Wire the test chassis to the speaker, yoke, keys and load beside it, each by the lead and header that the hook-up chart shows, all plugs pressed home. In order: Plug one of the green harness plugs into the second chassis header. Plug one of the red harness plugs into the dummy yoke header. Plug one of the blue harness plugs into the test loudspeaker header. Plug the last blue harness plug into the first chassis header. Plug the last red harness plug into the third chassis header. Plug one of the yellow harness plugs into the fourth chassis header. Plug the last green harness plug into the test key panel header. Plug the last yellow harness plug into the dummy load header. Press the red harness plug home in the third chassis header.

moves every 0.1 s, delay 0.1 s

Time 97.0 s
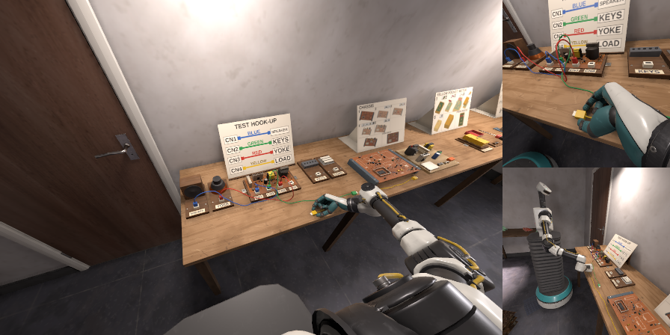C543 R576668355433571478468500595008t515531624i515564625m506544574r490541566l478539560e600599274 E480542

Rt500503500i500496500
Ri500497499r500500499
Rt501508497i501492497m500500498r500500497l501500498
Rt501513495i502487495m500500497
Rr500500497l501501497
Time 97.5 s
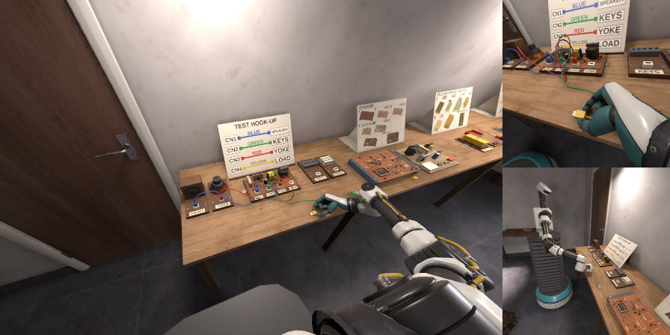C543 R576668355433571478468500595005t515532624i516561625m506544573r490541565l479539559e600599274 E480542

R499496499t501513496m500500497r500500497l501500497
R499493499i502488496m500500497
R499488499m500500497r500500497l500500498
R499484499m500500497r500500497l500500498
R499483499
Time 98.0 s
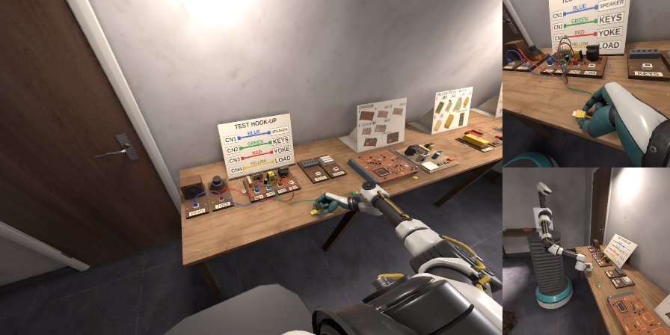C543 R576666355433571478468500595005t515533624i516560625m506544569r490540561l479539555e601598273 E480542

R499484500m500500497r500501497l500501498
R499488500
hold
Rm500500497r500501498l500501498
R499498499
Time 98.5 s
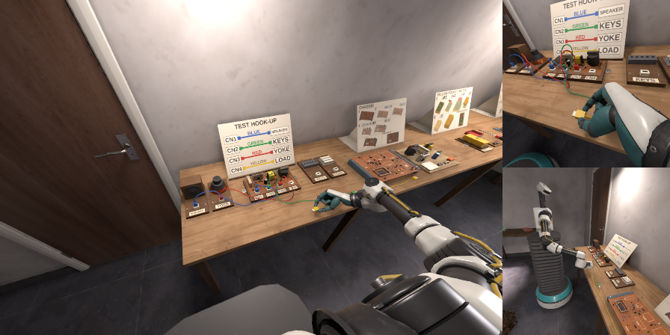C543 R576661355433571478468500595005t515533624i516560625m506544566r490541558l479540552e605593272 E480542

hold
R498498499m500501499r499502499l500501500
R489498496
R479498493
R468497489
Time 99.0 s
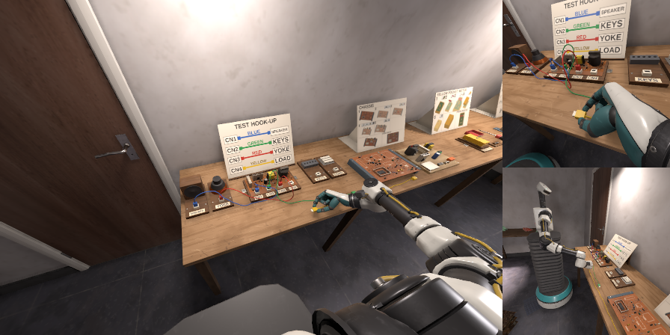C543 R573660354433571478468500595005t515533624i516560625m506545563r490543556l478542551e605592272 E480542

R459497486
R451497484
R447498483
R445498482
R445498482
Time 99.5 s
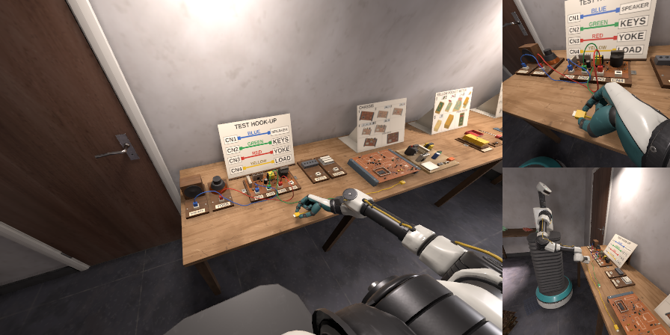C543 R553660348433571478468500595005t515533624i516560625m506545563r489543556l478542551e608592265 E480542

R444497482
R445497483500500500500
R445497483
R446497484
R450497485
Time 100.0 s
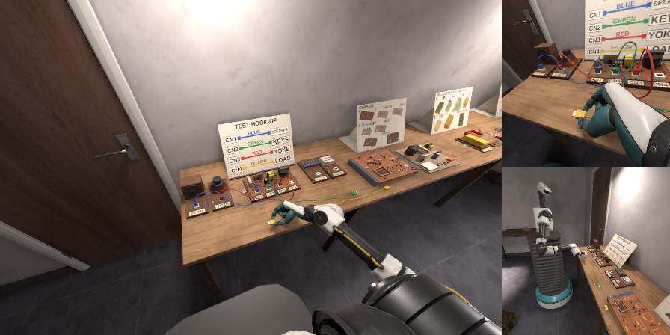C543 R522659338433570477468500595005t515533624i516560625m506545563r489543556l478542551e596611254 E480542

R456498487
R467499490
R477498493
R488499496
hold
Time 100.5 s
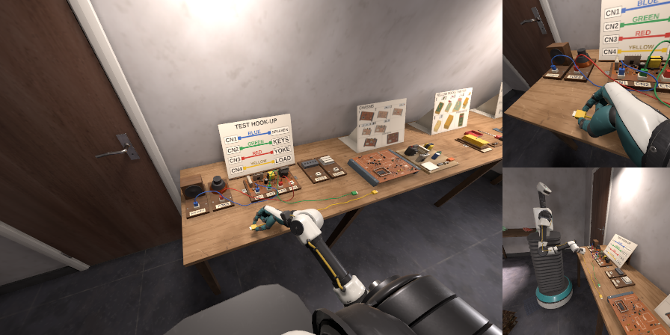C543 R505659333433571478468500595005t515533624i516560625m506545563r489543556l478542551e573628246 E480542

hold
hold
hold
hold
R498500500
hold
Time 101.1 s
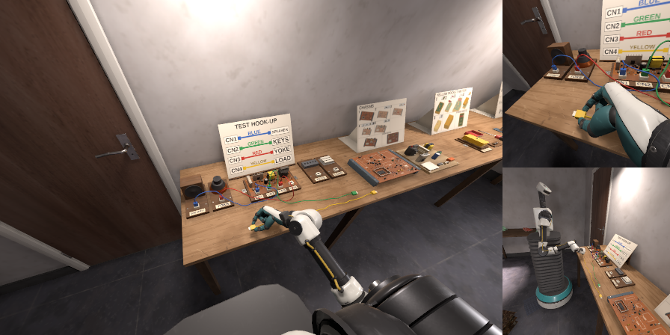C543 R504659333433571478468500595005t515533624i516560625m506545563r489543556l478542551e572628245 E480542

hold
hold
R507487505501499499500
R514474510503497498500
R521466515510492495500
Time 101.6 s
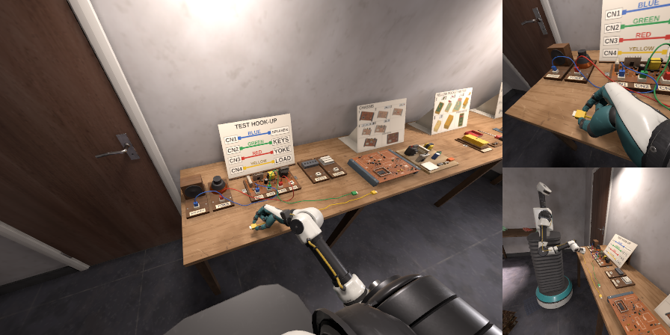C543 R505658334433571477468499595005t515533624i516560625m506545563r489543556l478542551e574628246 E480542

R526466517517487492500
R529471517521485490500
R530479515521484489500
R530486514522483489500
R530491513523482489500
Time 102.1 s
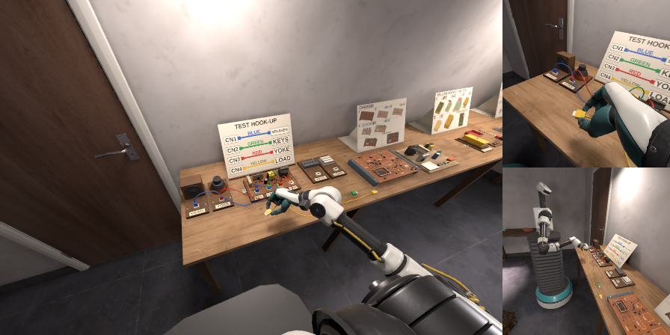C543 R521643343451587489443479580005t515533624i516560625m506545563r489543556l478542551e597609259 E480542

R529494512522483489500
R529495511522483489500
R526497510521484490500
R524498509520485491500
R522498508518486491500
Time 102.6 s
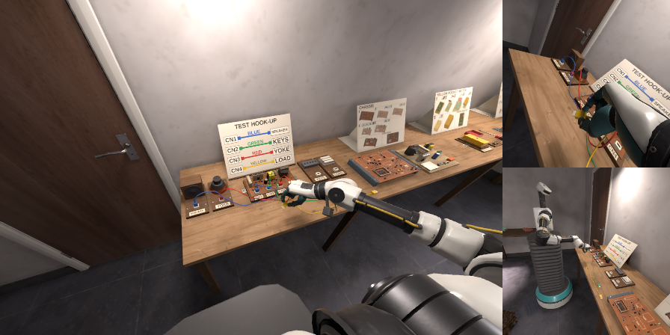C543 R537641349469594512418467547005t515533624i516560625m506545563r489543556l478542551e612580269 E480542

R521497508517487491500
R520497507516487492500
R521498508517486492500
R523498510519485491500
R525498513520485490500
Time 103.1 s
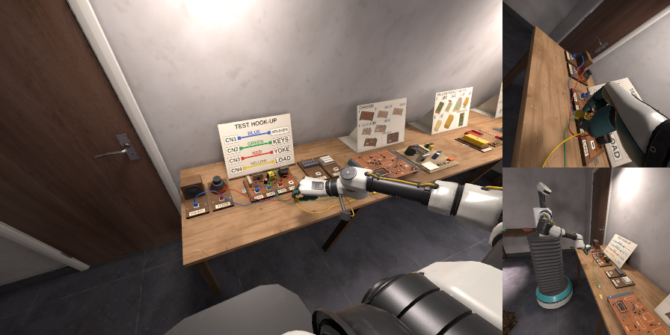C543 R549640355478591535406471516005t515533624i516560625m506545563r489543556l478542551e614559278 E480542

R525499519521484489500
R520500524521483490500
R513502527518485491500
R507504529516488492500
R500506534514490493500
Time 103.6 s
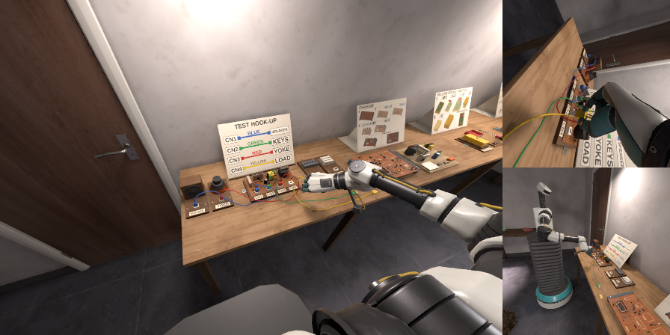C543 R560641368479578559402488481005t515533624i516560625m506545563r489543556l478542551e613572275 E480542

R494508540512492494500
R489511543509494495500
R487514542
R487517535
R488518524
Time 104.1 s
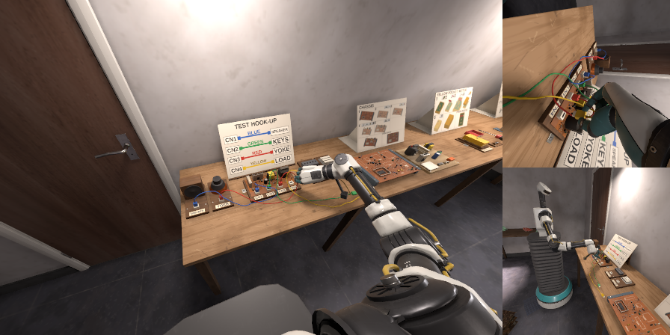C543 R557647388478570568405499469005t515533624i516560625m506545563r489543556l478542551e592602284 E480542

R490517513
R493512506
R496506503
R498502501
R499500499500500500500
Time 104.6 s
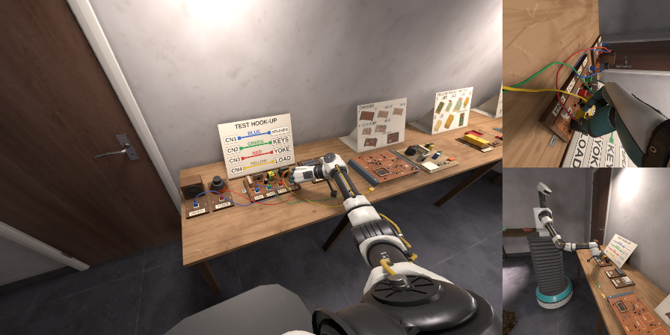C543 R554654395478570568405500470005t515533624i516560625m506545563r489543556l478542551e579607293 E480542

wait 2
R499497499
hold
R500496498
R500496498
hold
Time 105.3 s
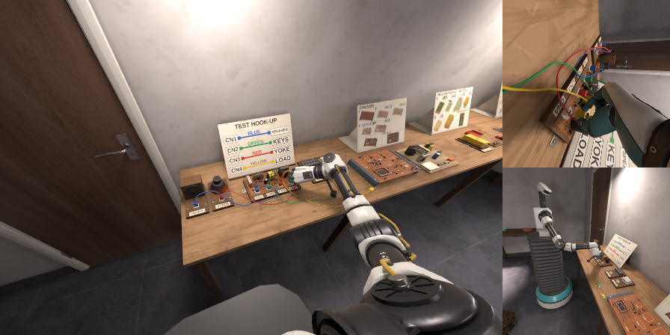C543 R554654395478570568405500470005t515533624i516560625m506545563r489543556l478542551e579607293 E480542

hold
R499500499
R498502499
R498503499
R499502499
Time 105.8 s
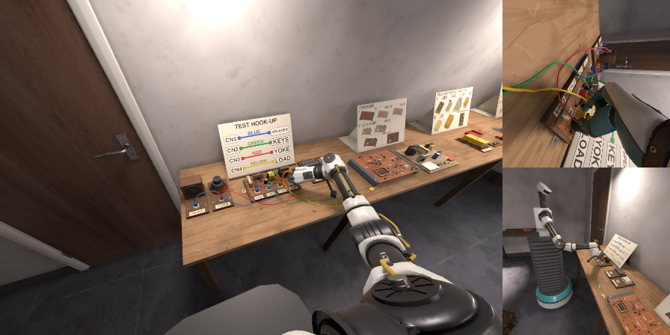C543 R553655394478570568405500470005t515533624i516560625m506545563r489543556l478542551e579607293 E480542

R500502499
R500502499
R499502499500501500500
R499502499500501501500
R500503498499502502500
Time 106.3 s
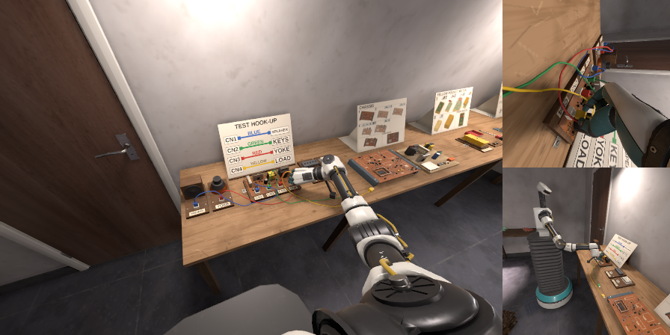C543 R553657395478570568404499470005t514533624i516561625m506545563r489543556l478542551e578607294 E480542

hold
R500502499
hold
hold
hold
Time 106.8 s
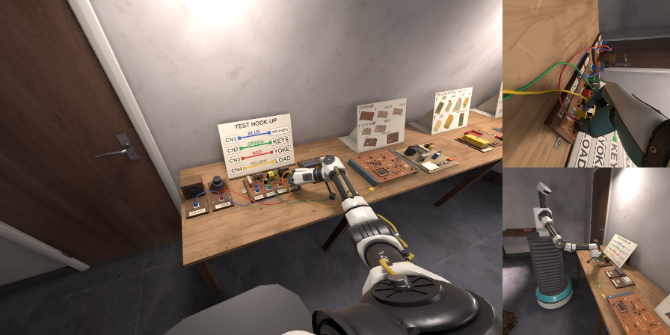C543 R554657395478570568404497472005t513533623i516561625m506545563r489543556l478542551e578607294 E480542

R500504499499502501500t503515496i502485495
R500506499499503502500
R500507498499503503500
R500507499499503503500t504515495
R501506499
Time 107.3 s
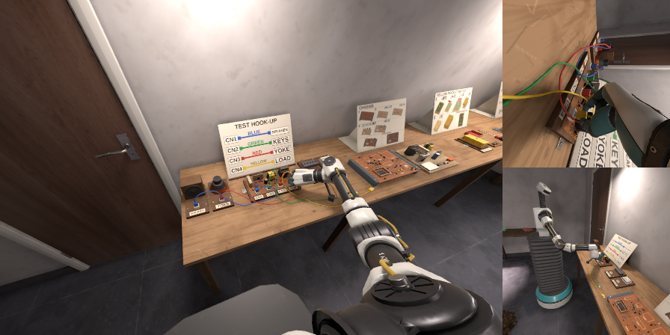C543 R554658395478569569403494475004t511534623i515561625m506545563r489543556l478542551e578608294 E480542

hold
hold
hold
R500507500498501500500t506517495i504480493
R501508500498502501500t506521492i504476490
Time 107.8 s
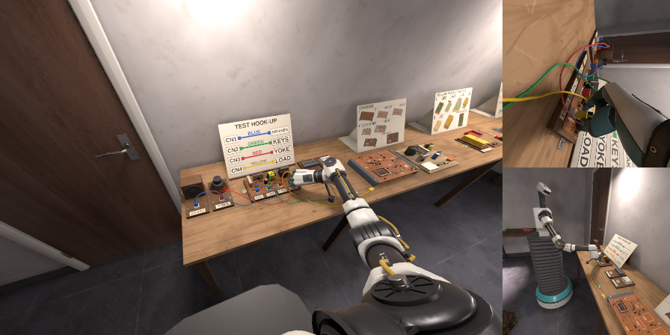C543 R554658395478569569403493476004t511535623i515561625m506545563r489543556l478542551e579608293 E480542

R501510499498502502500t507522492
R501511499499502501500i501475489
R500510500i493483492
R500510500499501499500t509514495i494483492
Rt514515495i502479490
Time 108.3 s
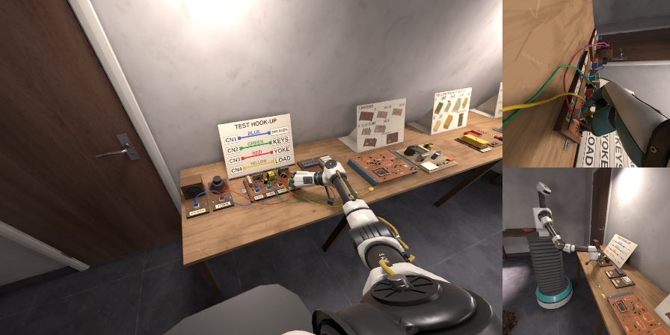C543 R554661394477570568403490478000t501542619i517557624m506545563r489543556l478542551e578608294 E480542

R498504505t516516495i504478490
hold
R499503505
hold
R499503505500499498500
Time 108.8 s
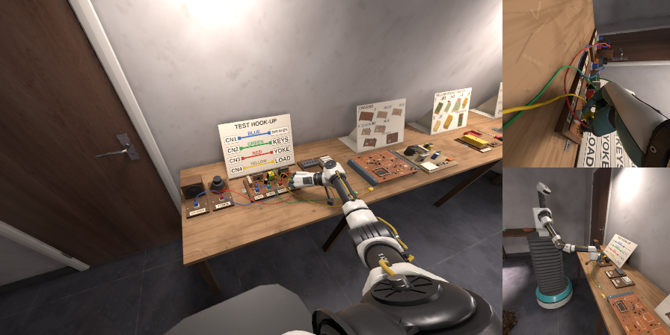C543 R554661394478570568403490479000t499542619i517556624m506545563r489543556l478542551e578608294 E480542

R499503504500496494500
R498503504501493490500
R497502503502492487500
R497501503503491485500
R497501502503491485500
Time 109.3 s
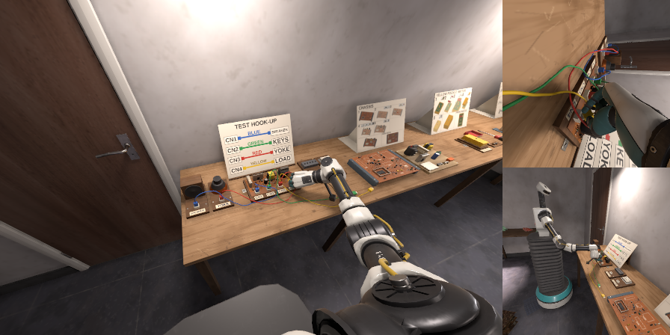C543 R554661394481571567405504468000t500543619i517557625m506545563r489543556l478542551e576608295 E480542

R497501501502493488500
R497501501501496493500
hold
hold
R497501501500496496500t515514497i504478491
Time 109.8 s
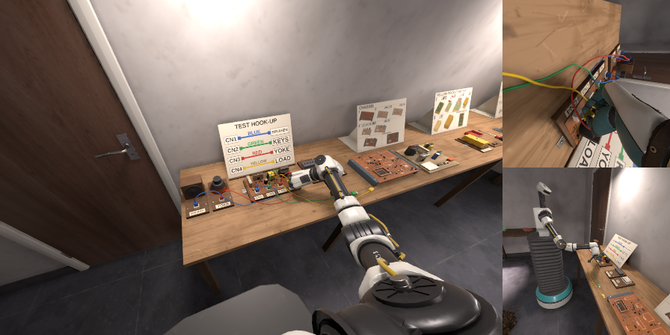C543 R554661394485572568410518461000t501543619i516558625m506545563r489543556l478542551e574609295 E480542

R497499500501492492500t515511498i503481492
R496498500500490493500t515509499i503483493
R496498500499491496500t514509499i503484494
Rt512510499i502485495
Rt510510498i502486495
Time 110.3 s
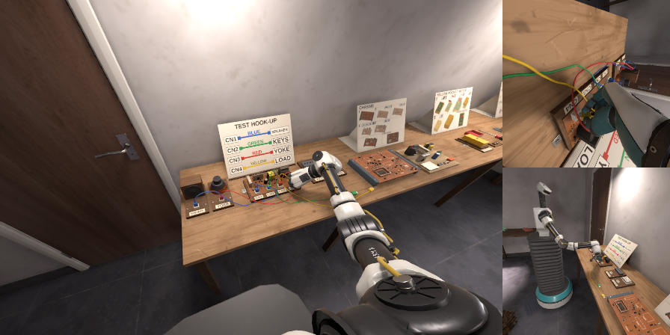C543 R554660394483573566417525451000t506539622i516558625m506545563r489543556l478542551e571608298 E480542

R497501498500499500500i502487495
hold
Ri502488496
Rt499500500i499502500l501500500
hold
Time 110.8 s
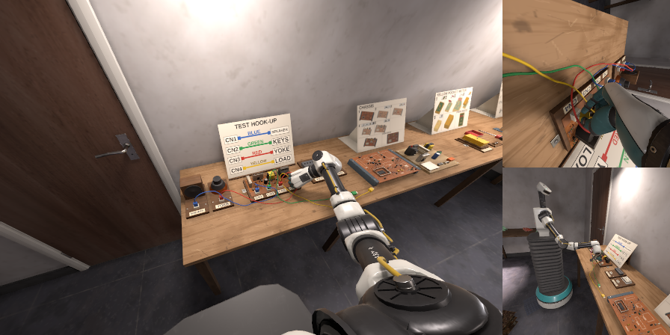C543 R554659394482573566418526449000t509537623i517557626m506545563r489543556l478542551e571608298 E480542

hold
Rt501501500i500502500
hold
hold
Ri499502500
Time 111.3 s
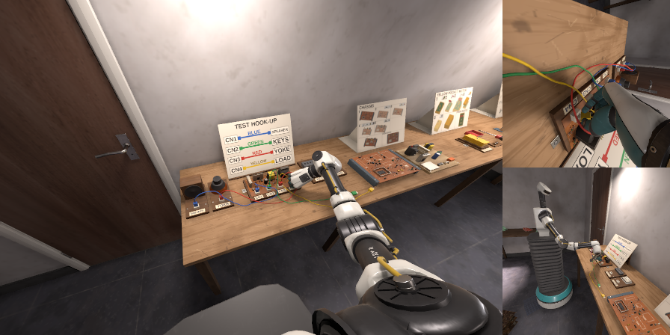C543 R553660393482573566418526449002t507535623i516558625m506545563r489543556l478542551e571608298 E480542

Ri499502500
Ri499502500
Ri500502500
Ri500502500
R498500499i500502500
Ri499503500
Ri499503500
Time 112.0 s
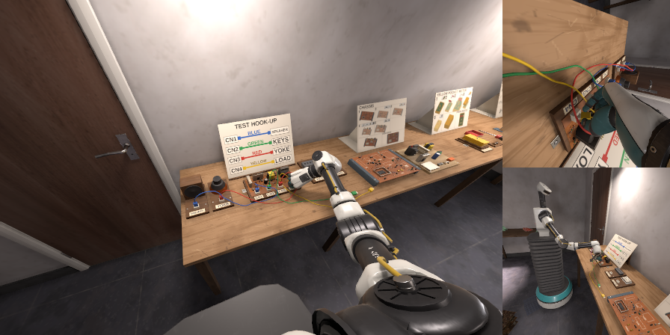C543 R553660393482573566418526449004t507535624i516562625m506545563r489543556l478542551e571608298 E480542

Ri499503500
R497500499500502498500i499504500
R496500499501504496500i499504501
R496500499501503496500i499504501
Ri499504500
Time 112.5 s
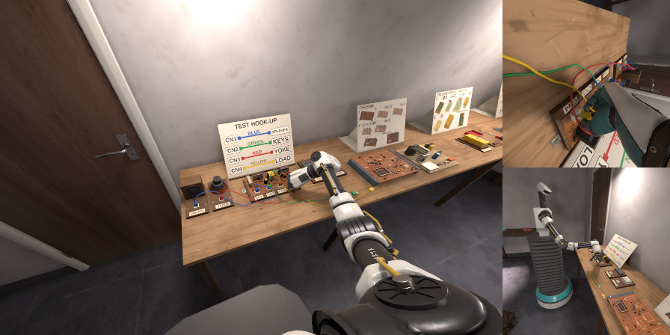C543 R553660394486573567417528452007t508534624i515567625m506545563r489543556l478542551e571609297 E480542

Ri500502500
hold
Rt501502500
R498501499500501499500t501501500
R497500499501505495500
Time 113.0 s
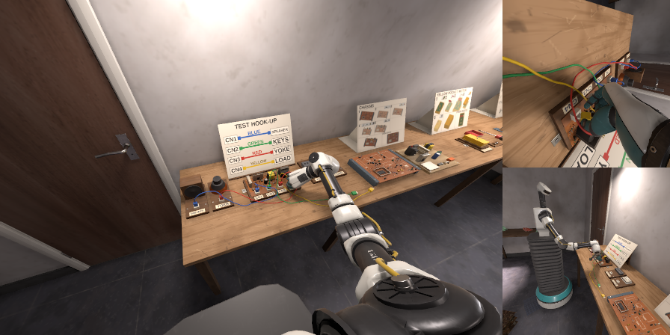C543 R553660394488573568417530453009t507534624i514571626m506545563r489543556l478542551e570610296 E480542

R495500500503508492500
R493499500503509490500t501501500
R493498501503509490500t501501500
R493498501504509490500t501501500
R495498501503508491500
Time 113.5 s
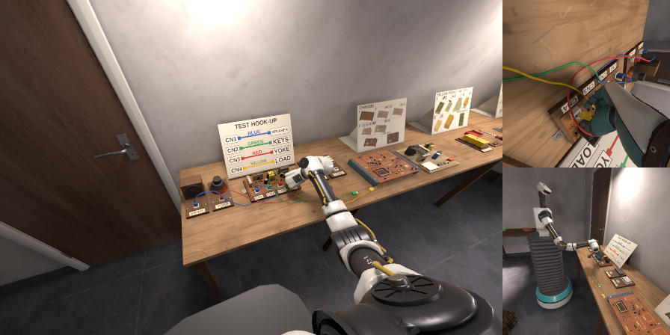C543 R552660394503571571417541463011t508532624i514571626m506545563r489543556l478542551e567615292 E480542

R496498501502506494500t501500500
R497497500502504496500
hold
R499498499
Ri501502500
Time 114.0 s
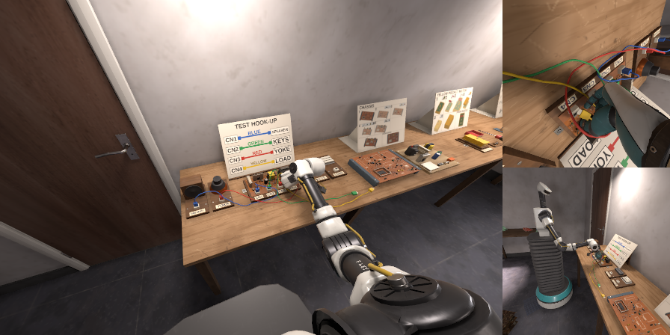C543 R551659395519566572418552474011t508532624i514571626m506545563r489543556l478542551e562618290 E480542

hold
Ri501503500
Ri501502500
Ri502502500
R499499498i502501500
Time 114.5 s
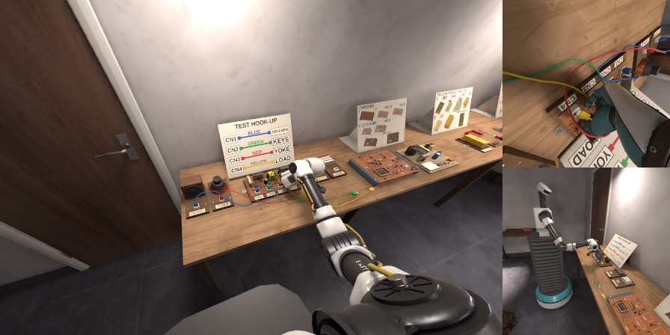C543 R551659395519566572419552474012t509532624i516573626m506545563r489543556l478542551e562618290 E480542

Ri502500500
Ri502499500
R500498499
Ri502499499
Rt507495500i499499499m500498509r501497508l501497507
R500497498t506495500i496496499m500498512r501497510l501497509
R500495498t505496500i495498500
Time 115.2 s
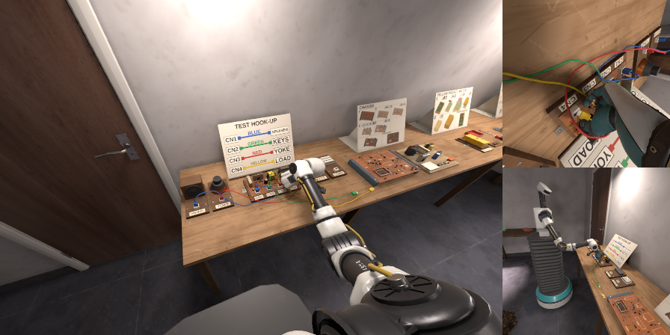C543 R551659395519566572418552474012t510532624i519573625m506545564r490543557l478541552e562618290 E480542

R501494497497497503500i497498500
R501492497494494506500i499497500
R502491499493491507500i500496500
R502492500492490508500i500496500
R503492501492491508500t501504499i501497499m500500499l500500499
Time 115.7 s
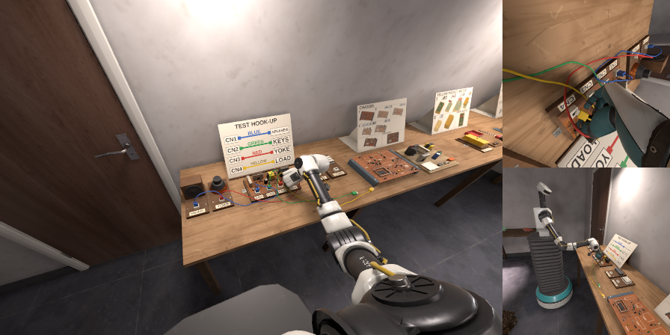C543 R551657394510572569418545465013t515528624i515569625m507543574r490540566l479539560e565615293 E480542

R503492502492491508500t501500500i500498500m500501500l500500499
R502492502494492507500t500504499i500496499m500500499
R501493502495494505500t501507498i501492498m500500497r500500498l500500498
R500495500497497503500t501512497i502488497r500500497l500500497
Rt500496501i500503501m500500501r500500501l500500501
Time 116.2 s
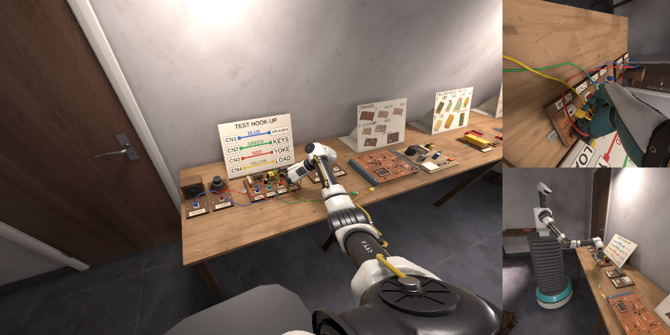C543 R552655395491579560419530449009t515530624i515565625m507543574r490540566l479539559e565606303 E480542

R500498498
Rl500500502
Ri499503501l500500501
hold
hold
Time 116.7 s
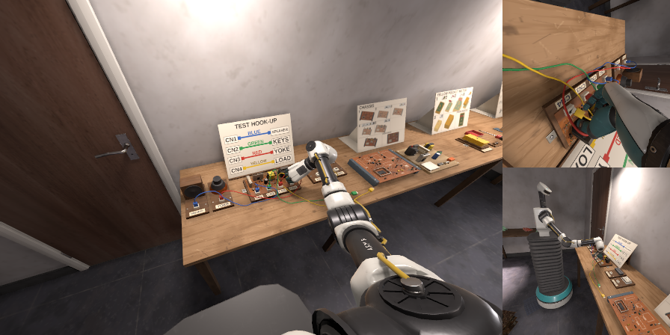C543 R552655395489580559419527447011t515528624i515566625m507543574r490540566l479539560e565605304 E480542

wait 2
R498498498 B500499500
R497498498 B500498500
R496498497 B500497500
R495498497 B500496500
R494498497 B500495499
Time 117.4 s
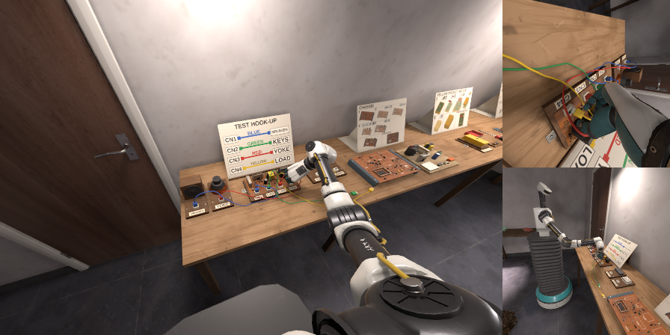C543 R552654395489580559419527448012t515528624i515566626m507543574r490540566l479539560e565605304 E480542

R493498497 B500493499
R492498496 B500492500
R491498496500499500500 B500492500
R489498496 B500491499
R487498495 B500489499
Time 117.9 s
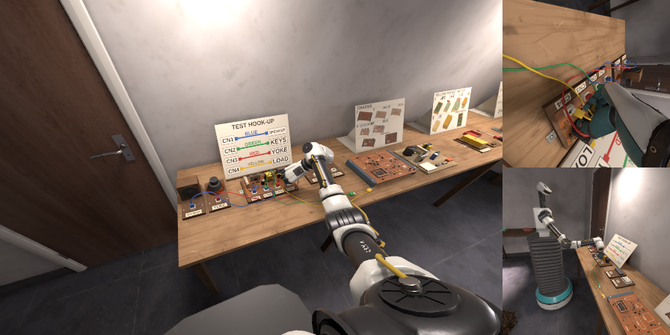C543 R548655394489580559419527447012t515528624i515566626m507543574r490540566l479539560e564607303 E480542

R487499495 B499489499
R487498495 B499488499
R486497494 B500487499
R485498494 B500486499
R485499495 B500486499
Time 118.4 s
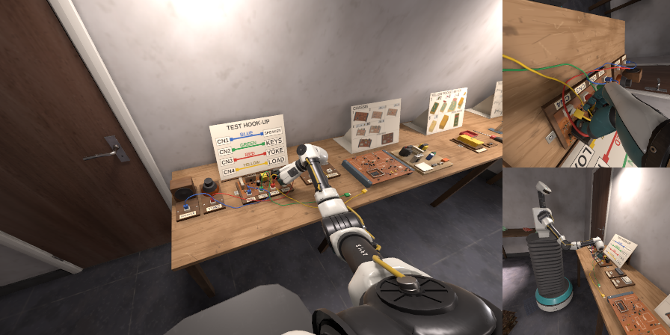C543 R541654392488580559420527447012t515528624i515566626m507543574r490540566l479539560e561610301 E480542

R483498494 B500485499
R483497494 B500485499
R483498494 B500484499
R482498493 B500484499
R482499493500499500500 B499483499
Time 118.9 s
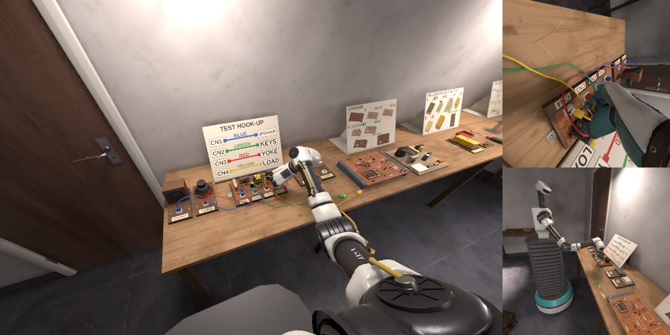C543 R533654390488580559420527447012t515528624i515566626m507543574r490540566l479539560e558613299 E480542

R481498493 B499483499
R482498493 B500483499
R481498493 B500483499
R481498494 B500483499
R481498493 B500483499
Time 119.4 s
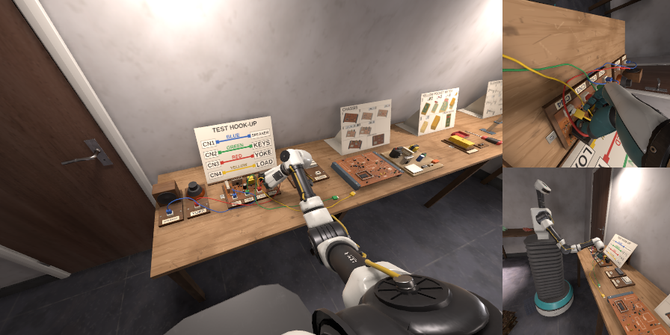C543 R523655387488580558420527446012t515528624i515566626m507543574r490540566l479539560e552617297 E480542

R482498493 B500483499
R481498493 B500483499
R481498493 B500483499
R483499493500499500500 B499484499
R483498494 B499485499
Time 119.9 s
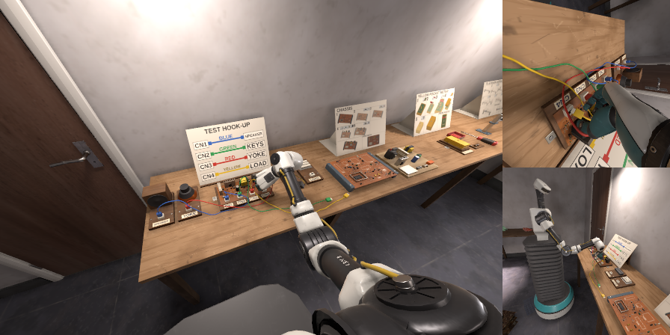C543 R514655384488580558420527446012t515528624i515566626m507543574r490540566l479539560e545619294 E480542

R483498494 B500485499
R483498494 B500485499
R485498495 B500486499
R485498494 B500486499
R486498494 B500487499
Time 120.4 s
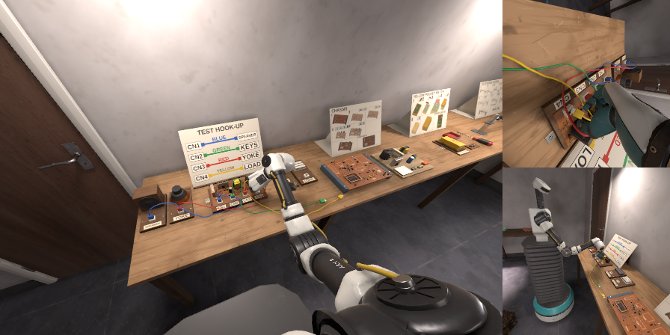C543 R506655382487580558421527445012t515528624i515566626m507543574r490540566l479539560e540621293 E480542

R487498494 B500488499
R488498495 B500489499
R488498495 B500490500
R489498496 B500491500
R491498496 B500492499
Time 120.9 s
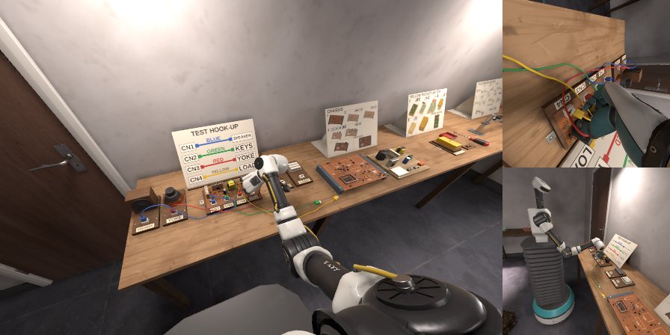C543 R499654380487580558421527445012t515528624i515566626m507543574r490540566l479539560e534622291 E480542

R492499497 B499493499
R493498497 B499494500
R494498497 B500495500
R495498497 B500496500
R496499498 B500497500
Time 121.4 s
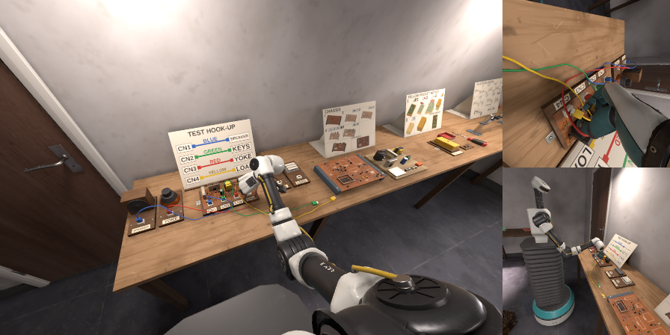C543 R495654379487580558421527445012t515528624i515566626m507543574r490540566l479539560e530622290 E480542

hold
hold
hold
R500498500496498500500
R501499502492496501500
